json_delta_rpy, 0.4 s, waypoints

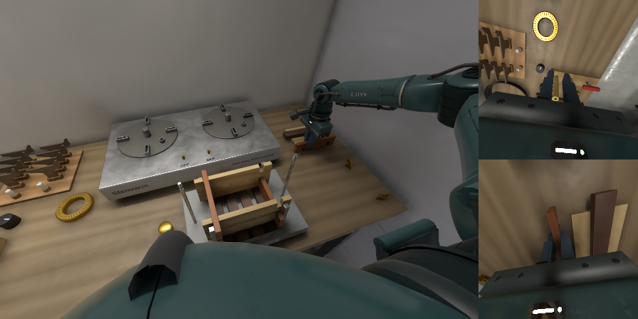R 516 -432 835, 0 0 -100, 100 0 0, 11. L 450 431 1038, 0 0 -100, -100 1 0, 18. Base. Head -18 48. Camera 104 -24 1317, 64 -21 -74, -31 -95 0

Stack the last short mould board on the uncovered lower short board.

{"right": {"position": {"x": -3.8, "y": 15.9, "z": 63.0}, "rotation": {"roll": 0.1, "pitch": -0.1, "yaw": 8.4}, "grip": 0.00}}
